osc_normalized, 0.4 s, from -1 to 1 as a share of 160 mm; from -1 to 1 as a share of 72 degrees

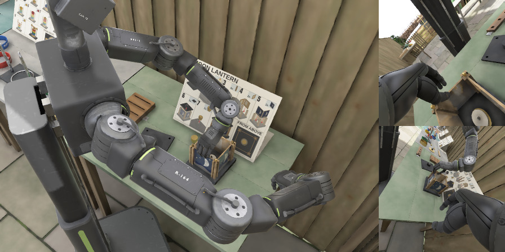R 504 -362 1054, 0 0 -100, -3 100 0, 18, tips 12 17 105, 13 61 105, 5 36 62, -8 33 55, -18 33 50. L 402 -55 951, -5 0 -100, 95 32 -5, 14, tips 12 -26 104, 17 -53 105, 4 -53 105, -10 -54 102, -23 -55 91. Base. Camera 18 -743 2020, 27 59 -76, 91 -41 1

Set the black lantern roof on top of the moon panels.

[0.000, 0.000, 0.000, 0.000, 0.000, 0.000, 0.54, 0.000, 0.000, 0.000, 0.000, 0.000, 0.000, 0.000, 0.000, 0.000, 0.000, 0.000, 0.000, 0.000, 0.000, 0.000, -0.002, 0.000, 0.019, 0.000, 0.000, 0.000, 0.60, 0.001, 0.018, 0.004, 0.003, -0.019, 0.006, 0.000, -0.010, 0.005, 0.000, 0.000, 0.000, 0.000, 0.000, 0.000, 0.000, 0.000, 0.000]
